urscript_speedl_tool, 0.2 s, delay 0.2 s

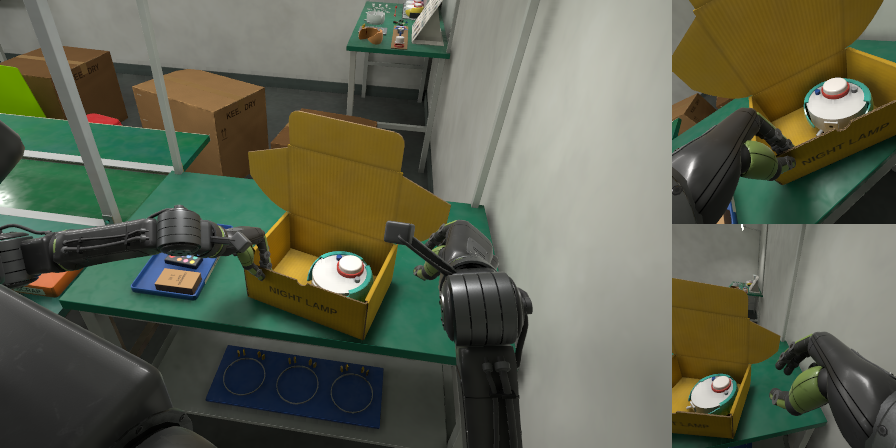R 150 419 460, -24 80 55, 58 -34 74, 26, tips 15 26 125, 24 68 125, 6 68 125, -10 40 66, -21 39 60. L -125 614 626, 29 96 1, -39 12 -91, 0, tips 15 -38 125, 24 -52 126, 7 -53 125, -10 -43 56, -22 -41 51. Base. Camera 716, 2 62 79, 100 -4 0

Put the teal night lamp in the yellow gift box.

speedl(in_tool([0.000, 0.000, 0.000, 0.00, 0.00, 0.00]), a=5) # right
rq_move(186) # right
set_thumb([0.000, 0.000, 0.000]) # right
set_index([0.000, 0.000, 0.000]) # right
set_middle([0.000, 0.000, 0.000]) # right
set_ring([0.000, 0.000, 0.000]) # right
set_little([0.000, 0.000, 0.000]) # right
speedl(in_tool([0.000, 0.000, 0.000, 0.00, 0.00, 0.00]), a=5) # left
rq_move(115) # left
set_thumb([-0.001, 0.111, -0.006]) # left
set_index([-0.007, -0.152, -0.018]) # left
set_middle([0.000, -0.123, 0.004]) # left
set_ring([0.001, 0.006, 0.020]) # left
set_little([0.002, 0.006, 0.021]) # left
set_base([0.000, 0.000, 0.00])
